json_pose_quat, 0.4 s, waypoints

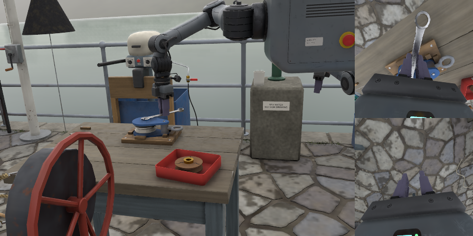R 635 -210 69, 21 2 -98, 88 -45 18, 30. L 244 543 88, -1 1 -100, -79 -61 0, 16. Base. Camera -1148 354 507, 95 9 -30, 8 -100 -6
{"right": {"position": [0.635, -0.210, 0.069], "rotation": [0.048, 0.846, 0.523, 0.092], "gripper": 0.030}, "left": {"position": [0.244, 0.543, 0.088], "rotation": [0.001, -0.897, 0.441, 0.004], "gripper": 0.016}, "base": [0.000, 0.000, 0.000]}

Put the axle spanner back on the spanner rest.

{"right": {"position": [0.635, -0.210, 0.070], "rotation": [0.048, 0.848, 0.519, 0.092]}, "left": {"position": [0.259, 0.532, 0.093], "rotation": [0.000, -0.899, 0.438, 0.004], "gripper": 0.000}, "base": [0.000, 0.000, -0.001]}
